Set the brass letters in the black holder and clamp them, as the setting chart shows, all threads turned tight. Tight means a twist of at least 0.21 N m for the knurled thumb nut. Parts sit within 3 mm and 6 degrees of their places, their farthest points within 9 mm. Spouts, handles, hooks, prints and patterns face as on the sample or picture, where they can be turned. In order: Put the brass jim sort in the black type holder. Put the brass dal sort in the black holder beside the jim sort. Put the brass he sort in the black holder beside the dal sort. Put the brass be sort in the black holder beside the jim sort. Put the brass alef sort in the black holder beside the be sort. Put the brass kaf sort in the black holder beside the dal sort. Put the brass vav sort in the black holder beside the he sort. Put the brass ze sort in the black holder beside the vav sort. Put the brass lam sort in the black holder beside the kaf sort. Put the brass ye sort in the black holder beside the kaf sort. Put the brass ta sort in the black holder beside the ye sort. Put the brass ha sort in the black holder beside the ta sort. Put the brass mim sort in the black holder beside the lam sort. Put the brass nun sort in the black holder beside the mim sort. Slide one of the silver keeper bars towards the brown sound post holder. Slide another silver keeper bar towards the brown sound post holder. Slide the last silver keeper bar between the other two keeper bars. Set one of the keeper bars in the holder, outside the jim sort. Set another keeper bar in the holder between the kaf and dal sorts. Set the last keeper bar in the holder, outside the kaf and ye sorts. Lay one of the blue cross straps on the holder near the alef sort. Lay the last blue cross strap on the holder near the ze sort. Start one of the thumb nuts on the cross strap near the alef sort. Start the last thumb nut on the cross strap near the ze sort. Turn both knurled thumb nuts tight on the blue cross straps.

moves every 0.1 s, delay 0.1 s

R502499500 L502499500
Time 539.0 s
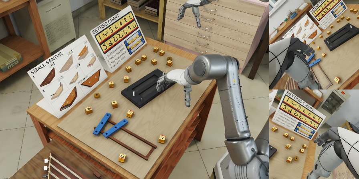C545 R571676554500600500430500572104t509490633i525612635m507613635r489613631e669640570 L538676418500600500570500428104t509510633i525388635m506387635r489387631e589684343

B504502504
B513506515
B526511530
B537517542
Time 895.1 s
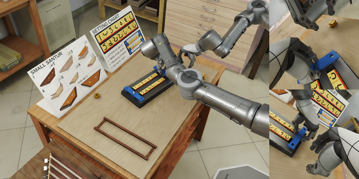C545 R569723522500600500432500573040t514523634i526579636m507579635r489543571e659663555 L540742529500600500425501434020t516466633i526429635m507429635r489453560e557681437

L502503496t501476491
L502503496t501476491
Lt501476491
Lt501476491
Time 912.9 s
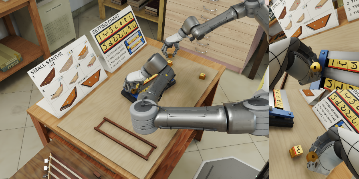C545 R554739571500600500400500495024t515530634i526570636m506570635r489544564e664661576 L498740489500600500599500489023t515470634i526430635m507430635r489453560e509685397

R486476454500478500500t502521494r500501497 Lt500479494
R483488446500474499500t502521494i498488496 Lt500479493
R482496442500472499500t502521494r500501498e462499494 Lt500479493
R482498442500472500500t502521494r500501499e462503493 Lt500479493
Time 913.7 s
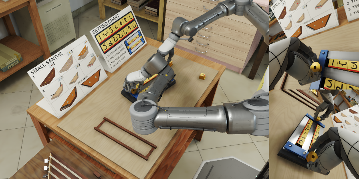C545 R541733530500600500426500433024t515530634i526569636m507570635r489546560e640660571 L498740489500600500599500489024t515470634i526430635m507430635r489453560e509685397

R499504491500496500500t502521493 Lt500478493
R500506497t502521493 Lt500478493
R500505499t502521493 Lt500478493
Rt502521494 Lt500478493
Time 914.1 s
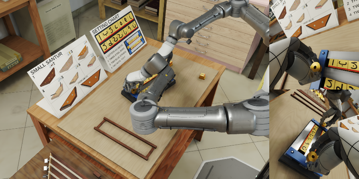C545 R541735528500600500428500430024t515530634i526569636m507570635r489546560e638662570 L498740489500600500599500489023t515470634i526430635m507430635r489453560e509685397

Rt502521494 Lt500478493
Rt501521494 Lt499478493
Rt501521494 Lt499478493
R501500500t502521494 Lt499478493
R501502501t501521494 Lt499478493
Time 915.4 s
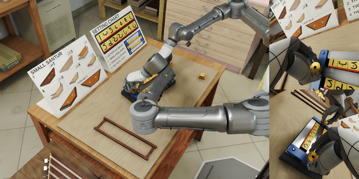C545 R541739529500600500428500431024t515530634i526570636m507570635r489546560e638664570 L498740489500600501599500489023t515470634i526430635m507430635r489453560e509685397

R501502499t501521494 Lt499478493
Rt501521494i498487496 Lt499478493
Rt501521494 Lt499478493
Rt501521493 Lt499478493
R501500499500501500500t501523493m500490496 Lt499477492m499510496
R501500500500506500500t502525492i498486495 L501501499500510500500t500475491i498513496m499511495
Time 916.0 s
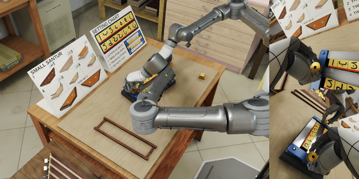C545 R541740529500600500428500431024t515530634i526569636m507570635r489546560e638664571 L498740489500600501599500489023t515470634i526430635m507430635r489453560e509685397

R501500500500512500500t502525492m499489496 L501500499500522500500t500474491
R501500499501516500500t502525492i497485495 L500500499500536500500t500475491e496490471
R501500499500518500500t502525492 L500500499500547500500t500475491
R501500499500522500500t502525492 L501499499500552500500t500475491m500511496
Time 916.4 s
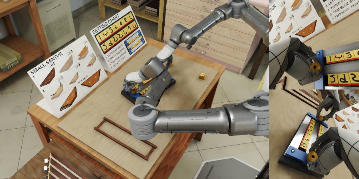C545 R541740529500600500414500448023t515530634i526569635m506570635r489546560e641663571 L498740489500600500582500443023t515469634i526430635m506430635r489453560e508681386

R501500499500527500500t502525492 L501499499501553500500t500475491e499482471
R501500499500528500500t502525492 L501499499501550499500t499475492
R501500499500525501500t501525492 L501499499501546499500t499475492
R501500500500524501500t501525492e500514500 L501499499500543499500t499475492e499469508
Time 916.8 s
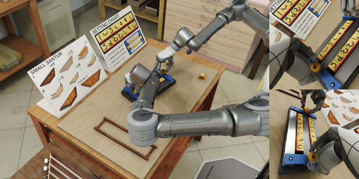C545 R541740529500600500401500485023t515530634i525569635m506569635r489546560e643669572 L498740489500600499523499403023t515469634i526430635m507430635r489453560e507671377

R501500500500523500500t501525492e495517498 L500499499500540500500t499475492
R501500499500522500500t501525492 L500499499501537500500t499475491
R501500499500523500500t501525492 L500499500500540500500t499475492e499513524
R501500499501525500500t501525492 L500499500500546500500t499475492e500519533
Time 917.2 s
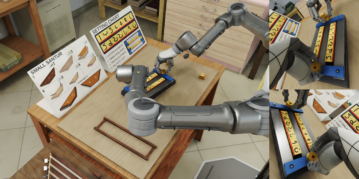C545 R541740529500600499403500524023t515530634i526569635m506569635r489546560e641676571 L498740489499600500456500410023t515469634i526430635m507430635r489453560e507667384

R501500499501527499500t501525492 L501499500500551499500t499475492
R501500499500529499500t501525492e480507492 L501499500499552499500t499475492
R501500499500530500500t501525492 L501499500499553500500t499475492
R501500499500529500500t501525492 L501499499499553501500t499475492
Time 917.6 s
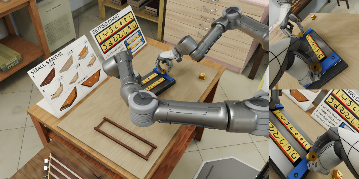C545 R541740529500600499419500558023t515530634i526569635m506569635r489546560e633680568 L498740489500600501410501457023t515469634i526430635m507430635r489453560e509674404

R501500499500529499500t501525492 L501499499499554501500t499475492e521503568
R501500499501530499500t501525492 L501500499498554501500t499475492
R501500499501528499500t501525492m501490496e474506485 L501500499498553501500t499475492e528499562
R500500499500523499500t500525492 L502499499498553501500t499475492e527492553
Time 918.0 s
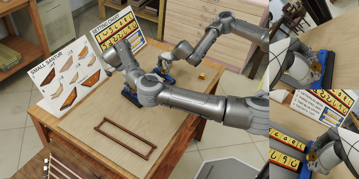C545 R541740529500600500454500589023t515530634i526569635m507569635r489546560e623683563 L498740489501600501410500544023t515469634i526430635m507430635r489453560e518675428

R500500499500516499500t500525492 L502499499498544501500t499475492e522490537
Rt500525492 L501499499498523501500t499475491
R501500498501502500500t500526492 Lt499475491e505508508
R501500498500502500500t500517495i499491497m499494497 L501499498499504501500t499484495i499509497m500508497
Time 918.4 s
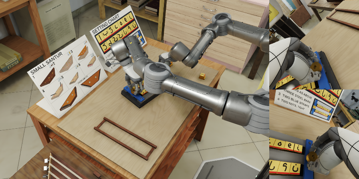C545 R541740529500600500465500594023t515530634i526569635m507570635r489546560e620684560 L498740489501600500428501569023t515469634i526430635m507430635r489453560e522672436

R500501499500508500500t500504499i500498499m500498499e490495495 L501500498500515501500t500496499i500502499m500502499
R501500499500512500500t500499500i499500500m501500500e487489494 L501499498500521501500t500501500i500499500m500499500
Ri499501500m500501500 L501499499500514501500
R500500499500499499500t500499500m500501500 L501499499500501501500t500501500i500499500m500499500e504498507
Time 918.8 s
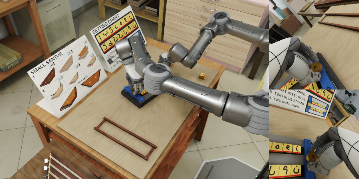C545 R541740529500600500475500597027t515528634i526571636m508571635r489546560e617681559 L498740489500600500444500583027t515471634i526428636m507428635r489453560e523673437

R500500499500486500500i500501500 L501499498500487500500i500499500m500499500e503500507
R501500499500473500500t499497500i500503500m500504500 L501500498500475500500t499503500i500497500m500497500
R502500499500461500500t499496500i500504500m500504500 L501500498500465500500t499504500i499496500m500496500r500502504
R501498499499452500500 L501498498500457500500i499497500m500497500r500503507
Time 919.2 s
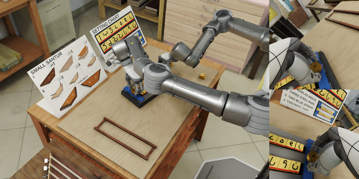C545 R541740529501600500442500582033t514525634i526574635m507575635r489546560e624678564 L498740489500600500420500559032t515474634i526425636m507425635r489454561e521672435

R501498499499448501500t500499500i500502500r500499504 L502498498500453500500t500501500m500499500r500503507e485499472
R501498500499448501500t500501500r500499506 L501499498501453500500r500501506
R501498500500448501500r500499506 L501498497501452500500r500500504e480495454
R501498500499449501500r500499506 L501499497501453499500r500500503
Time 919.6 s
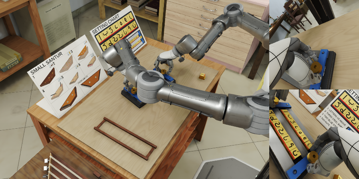C545 R541741528501600501402501518035t514525634i526576635m507576635r489545566e640673571 L498740489499600499400499493035t514475634i525424636m507424635r489456570e513671418

R501498500499453501500r500499505 L501499498501457499500
R500498500499457501500r500499504 L501499498502460499500e489492458
R500497501499461500500e488467494 L501499498502463500500
R499496502499464500500e484483493 L501499498501466500500
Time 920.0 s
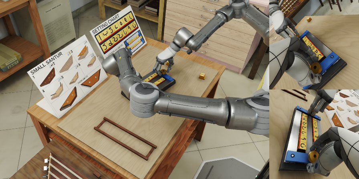C545 R541741529501600501414501449035t514525634i526576635m507576635r489544571e640660571 L498740489500600499426499433035t514475634i525424636m507424635r489457571e508666399

R499496500499466501500e488514497 L501498499501468500500
R500498499499463500500 L501499500501465500500
R502499499499458499500 L501499500501461501500
R501498497499460500500 L502499499501463501500e505462495
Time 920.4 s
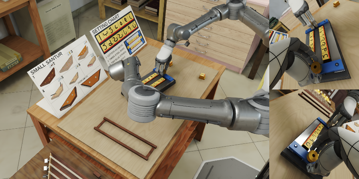C545 R541740529500600501449501414035t514525634i526576635m507576635r489544571e634667569 L497740489500600499465499406035t514475634i525424636m507424635r489457571e508655389

R501498497499469500500 L503498499501472500500
R501498499500477499500 L502498499501479500500e509465514
R501498500500480499500 L502499499501482501500e507475513
R500499500500480500500 L503500499500483500500
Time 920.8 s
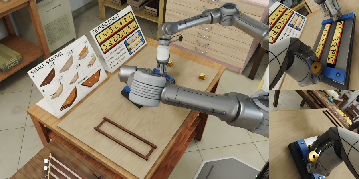C545 R541740529500600500486499401035t514525634i526576635m507576635r489544571e625672565 L497740489500600500500500400035t514475634i525424636m507424635r489457571e511640392

R500499499501478500500 L505501499500480499500e491533479
R500499498501467499500 L502501498500469500500e488552472
R500499498501455499500e455503469 L499499498501458501500
R500499498501449500500e454498465 L499498500502453501500
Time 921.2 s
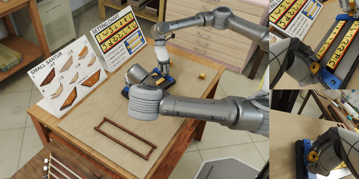C545 R540740529500600500535500406035t514525634i526576635m507576635r489544571e613674557 L498740489501600499543499410035t514475634i525424636m507424635r489457571e508656383

R501499500501450500500t500502500i500498500m500498500 L501498501501455501500t500498500i500503500m500502500
R502498500501459499500t501505500i500495500m500495500e470496471 L502498501500462501500t501495500i500505500m500505500e500510525
R502499500501470499500t501505500i500495500e478490478 L503499501500472501500i500505500m500505500
R501498500501484500500t501505500i500495500m500495500 L502499500499485501500t500501500i500506500m500505500
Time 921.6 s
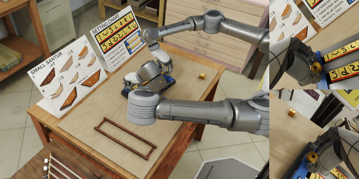C545 R540740528500600499584500446028t515528634i526572636m507572635r489544571e601671547 L498740489500600501586501449028t515472634i525428636m507428636r489457571e507661390

Rt500499500m500498500 Lt500501500i500506500m500505500
R501499500501499500500t501510497i499494498m499496498r500500499 Lt500497499i500501499m500501499
Rt502519495i499490497m499492497r500500497 Lt501487497i499505498m500505498r500500499
Rt502526491i498487495m499489495 Lt502478494i498509497m500509496r500500497
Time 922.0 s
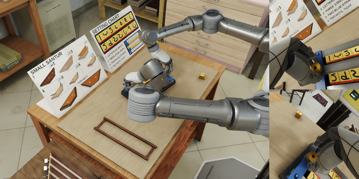C545 R540740529500600500585500448025t515530634i526571635m507571635r489544570e600671546 L498740489500600500587500450026t515472634i526430635m507430635r489457571e507661391

R502499500t502524492i498487496r500500497 L501499500500500500500t502474492i498513496m499512495
Rt502525492i498486496m500488496r500500497 L501499500t502475492r500500497
Rt502524492m500489496r500500497 Lt502475492i498513496r500500497
Rt502524492r500500497 Lt501479494i498511497m500509497r500500497
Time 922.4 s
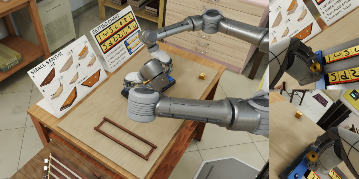C545 R540740528500600500585500448024t515530634i526571635m507570635r489544566e600671546 L498740489500600500587500450023t515470634i526431635m506431635r489456567e507661391

R502499500500508500500t502525492r500501497 L501499500500507500500t501479494r500500497
R502498501500519500500t502525492r500501497 L501499500500517500500t501479494r500499497
R502498501500532500500t502525492r500501497e514500514 L502499500500529500500t501478494r500499497
R502499501500544500500t502525492r500501498 L502499499500539500500t501476492i499512496m500510495r500499497e501490482
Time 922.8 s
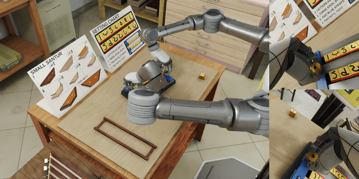C545 R540740528500600500569500427024t515530634i526570635m507570635r489545562e604670549 L498740489500600500572500431023t515470634i525431635m506431635r489456563e507660387

R502498501500550500500t502525492r500501498e532495528 L502500499500545500500t501475492m500511495r500499498
R502498501499551501500t502525492r500501499 L502500499500546499500t501475492i498513496
R503498501499544501500t502525492r500501499e534493525 L502500500500541499500t501476492r500498499
R503498501499533501500t502525492 L502499500501530500500t501476492e508464526
